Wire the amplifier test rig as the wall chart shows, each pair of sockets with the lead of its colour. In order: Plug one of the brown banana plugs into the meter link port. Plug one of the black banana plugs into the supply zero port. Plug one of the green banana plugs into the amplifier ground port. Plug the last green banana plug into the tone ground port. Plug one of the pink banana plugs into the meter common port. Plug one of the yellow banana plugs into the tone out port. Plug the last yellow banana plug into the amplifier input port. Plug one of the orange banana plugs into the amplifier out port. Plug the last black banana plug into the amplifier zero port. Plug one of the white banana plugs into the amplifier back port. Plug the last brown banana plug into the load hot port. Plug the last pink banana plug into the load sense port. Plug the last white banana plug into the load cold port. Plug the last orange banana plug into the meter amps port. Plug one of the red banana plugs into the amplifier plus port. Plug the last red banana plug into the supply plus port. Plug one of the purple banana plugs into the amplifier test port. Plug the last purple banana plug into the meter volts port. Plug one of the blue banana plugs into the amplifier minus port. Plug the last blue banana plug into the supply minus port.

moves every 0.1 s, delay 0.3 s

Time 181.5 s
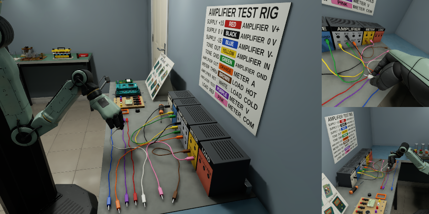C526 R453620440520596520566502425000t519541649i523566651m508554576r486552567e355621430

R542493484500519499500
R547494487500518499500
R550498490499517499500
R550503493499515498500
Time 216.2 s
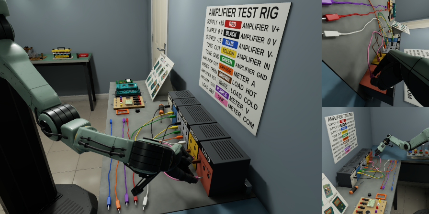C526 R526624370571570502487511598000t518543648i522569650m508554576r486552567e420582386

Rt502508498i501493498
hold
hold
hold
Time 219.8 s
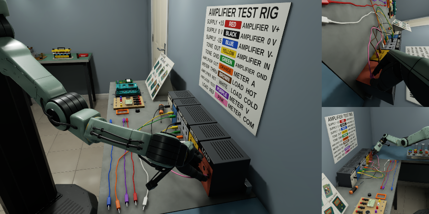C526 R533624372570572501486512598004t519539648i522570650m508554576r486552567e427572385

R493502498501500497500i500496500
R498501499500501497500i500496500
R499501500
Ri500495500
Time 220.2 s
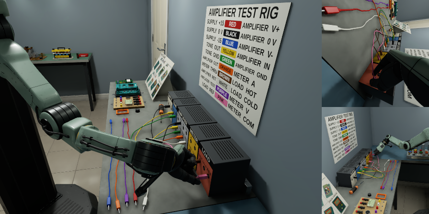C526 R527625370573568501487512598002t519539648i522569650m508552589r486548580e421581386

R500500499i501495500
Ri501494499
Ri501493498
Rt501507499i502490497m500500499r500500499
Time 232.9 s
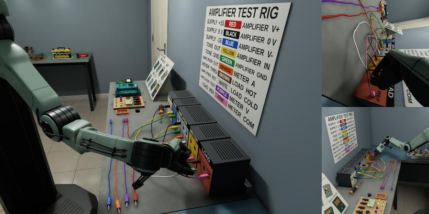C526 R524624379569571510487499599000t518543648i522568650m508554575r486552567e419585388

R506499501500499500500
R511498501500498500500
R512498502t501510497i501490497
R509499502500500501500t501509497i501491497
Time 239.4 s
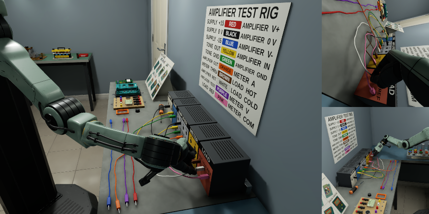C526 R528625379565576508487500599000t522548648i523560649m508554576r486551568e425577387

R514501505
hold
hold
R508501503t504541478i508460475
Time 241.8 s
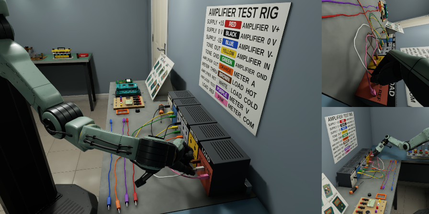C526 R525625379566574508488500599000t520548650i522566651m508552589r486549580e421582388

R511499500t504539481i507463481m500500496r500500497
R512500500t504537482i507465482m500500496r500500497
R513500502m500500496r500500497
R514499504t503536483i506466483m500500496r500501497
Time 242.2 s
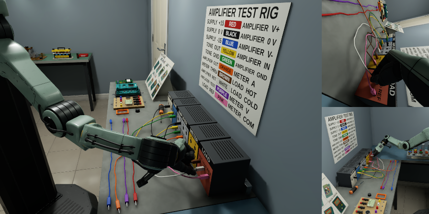C526 R527625379566575508487500599000t520548650i522564651m508552586r486549576e423579387

R513499504i506467483m500500496r500501497
R513498502r500501497
Rt503535484i506468484m500501497r500501497
hold
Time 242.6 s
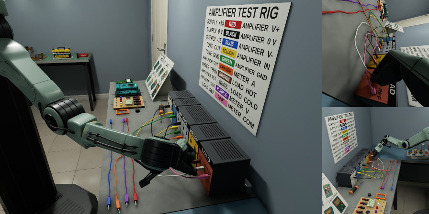C526 R528625379565575509487500599000t521548650i523563650m508552581r486549572e424577387

Rm500501498r500501498
Rm500501499r500501498
R511498502t502535484i505469484r500501499
R506499501t501525489i503478490m500500503r500500502
R501500500t499505496i500497497m500500507r500497507
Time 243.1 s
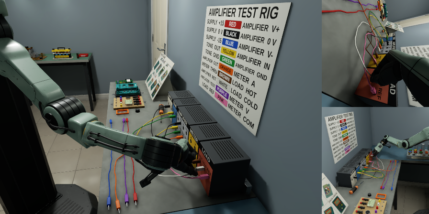C526 R528625379565575509487500599000t521548650i523563651m508553576r486551568e425577387

R500500500t498491499i497510500m500497510r500499509
Rt497488500i497514500m500498509r500500508
R500498500t497487500i496514500m500500507r500499506
R498498499500501500500t499494500i498506500m500500503
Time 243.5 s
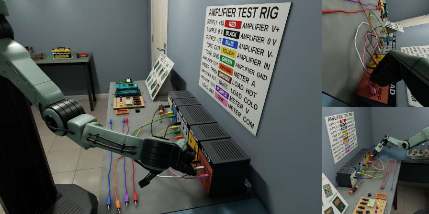C526 R528625379566575508487500599000t522548648i524563650m508553581r486549572e424579387

R494492498501505500500t500499500i499501500m500501502r500499502
R490485498501508500500i500498500
R486483498501511500500i500498500
R483484497501513500500t500501500
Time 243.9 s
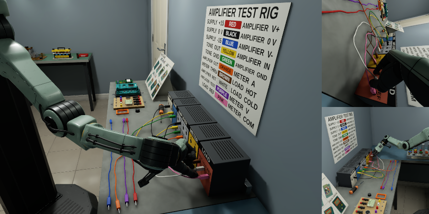C526 R527625379566575507489500599009t519536648i521577650m508552589r486548579e423580388

R481486497501514500500
R477489496501516500500
R473491494501518499500
R469494493501519499500
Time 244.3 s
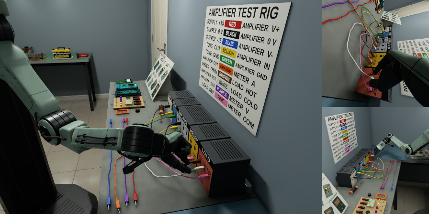C526 R522618377566575498504499600008t520537649i521575650m508553590r486548580e414590391

R468497492501519500500
R468500491502519500500
R467502491502519500500
R466504490501519500500
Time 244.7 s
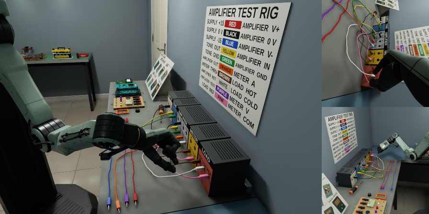C526 R508614373563574479534497594007t519537649i521575650m508553590r486548580e401603397

R465506490501519500500
R465508490502519500500
R465510490502519500500
R465513490502519500500
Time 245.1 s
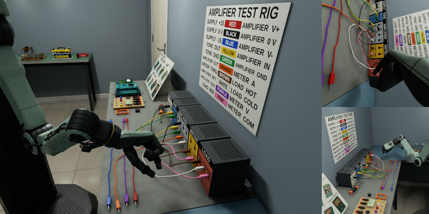C526 R493615368555575464560495580007t519538649i521575650m508553590r486548580e387612404

R466515491502519500500
R469518491502519500500
R472520492502518500500
R479520494502516500500
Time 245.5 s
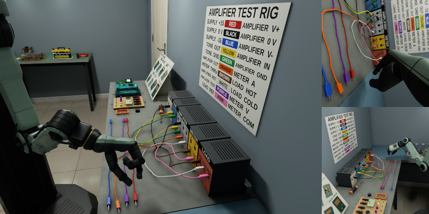C526 R477620363543577452580492559007t519538649i521575650m508553590r486548580e372618413

R488519497501512500500
R496512499500507500500
R499505500
hold
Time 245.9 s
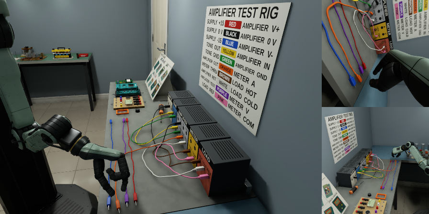C526 R465628360530578446593490536007t519538649i521575650m508553590r486548580e360621423

hold
hold
hold
hold
R500510500t500501500i500499500
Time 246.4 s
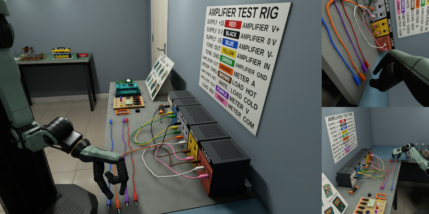C526 R464631360528578444594490533007t519538649i521575650m508553590r486548580e358621425

R500519500500501500500t501506499i501495499m500500498r500500499
R500519500t500501500i500499500m499500500r501500500
R500516501r500500501
R500514501m500500501r500500501
R500512500
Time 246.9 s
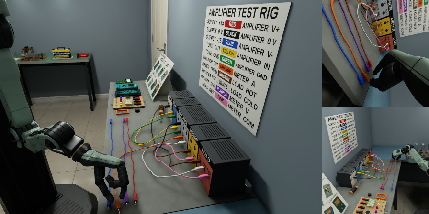C526 R465636360527578444594490532003t520540648i521572650m508553589r486548579e357621426

R499508500i500501500
Rt501497501
hold
Rt502499501i500499500
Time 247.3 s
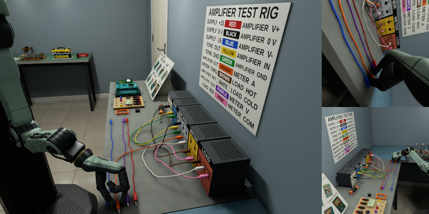C526 R465641360528578444594490532003t518541648i521573650m508553590r487548580e355621427

Rt502503501i500496501
Ri500496500
Rt502504500i501495500
Rt502501499i501497499
Rt502508497i501491497m500500498r500500498
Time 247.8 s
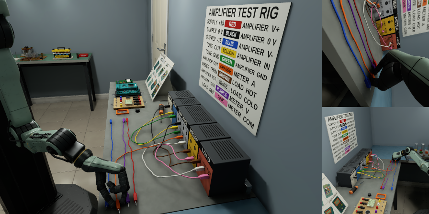C526 R464641360528578444594490532003t518541648i521573650m508553590r487548580e355621427

Rt503515495i502484494m500499496r500500496
Rt504521493i503481493
Rm500500496r500500496
Rm500500496r500500497
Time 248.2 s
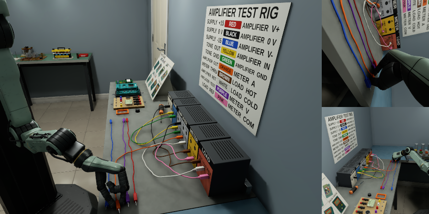C526 R464641360527578444594490532000t518542648i522570650m508553589r487548580e355621427

Rt504519494m500500496r500500497
Rm500500496r500500497
hold
R501499500500499500500m500500496r500501497
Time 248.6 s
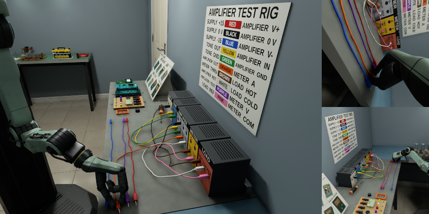C526 R464641360528578444594490532000t517544648i522568650m508552584r487549575e354621427

R503489502500494500500
R505477505499489500500t505516495i503485495m500500497r500501497
R509470511498486499500t504514495i502486495m500501497r500501497
R514470517498484499500t504516495i502484495
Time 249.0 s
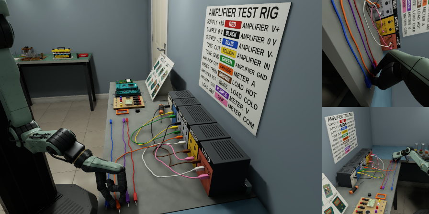C526 R464641360528578444594490532000t517544648i522569650m508552580r487549572e355621427

R517473522498482499500t504518494i503482494m500501499r500502499
R520477524499482499500t504519493i503482493
R522480525499482499500
R522482526499482499500
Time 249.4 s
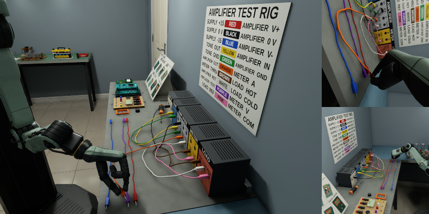C526 R468631364538577448587490548000t518544648i522569650m508553576r487550568e360621423

R522485527499482499500
R523487528499482499500
R524488528499482499500
R525490528499482499500
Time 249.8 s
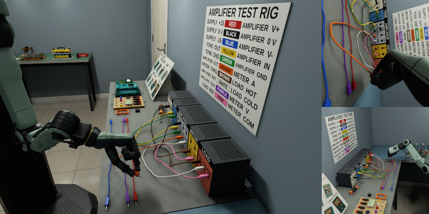C526 R477622375552575458571491570000t518544648i522569650m508554576r487552568e368619418

R525492527498482499500
R524493526498482499500
R524495526499482500500
R525498526498482500500
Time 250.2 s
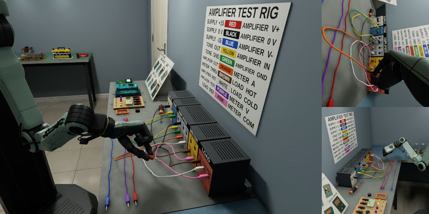C526 R489615390563573474546492588000t518544648i522569650m508554576r487552568e378616413

R526501525498483500500
R527504524498483500500
R527508521498483500500
R526512518498483499500
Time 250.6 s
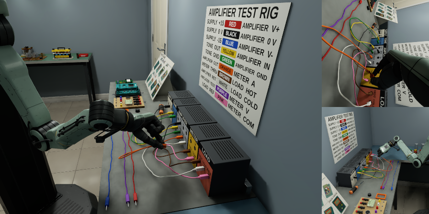C526 R501613402569572489520495598000t518544648i522569650m508554576r487552568e391611410

R522515512499486499500
R516514506499490500500
R508508502
R502502501
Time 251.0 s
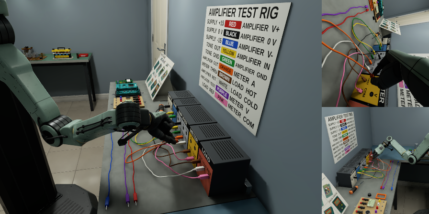C526 R513617412570571505494499600000t518544648i522569650m508554576r487552568e404604408

Rt504516495i503484494
Rt503510497i501490497m500501499r500500499
Rt503508498i501492498
hold
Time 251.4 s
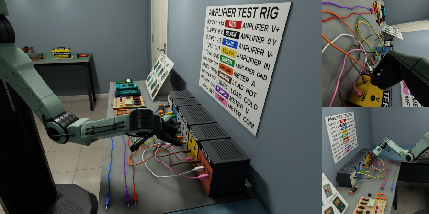C526 R517621414569571511485499599000t518544648i522569650m508554576r487552568e409601407

hold
hold
R506499501500499500500
R512499501500498500500
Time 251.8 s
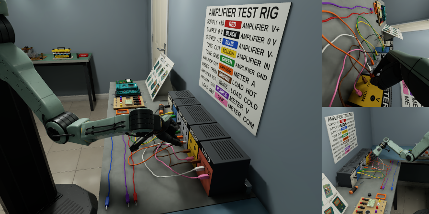C526 R517621414569571511486499599000t519543648i521569651m508555575r487552567e409601408

R513498502
R510499502500500501500
R508498501499500503500
R506497501499500505500
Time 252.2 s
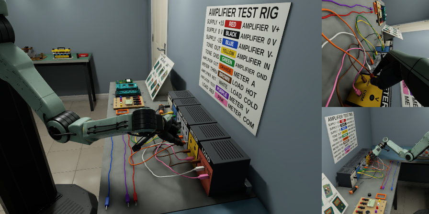C526 R520621415569571512484499599000t519543649i521569651m508555575r487552567e411599407

Rt501511497i502489496
R502500501499501501500t500513496i502487495m500499501
Rt500515495i502486495
R501500500500500500500t500517494i502484494
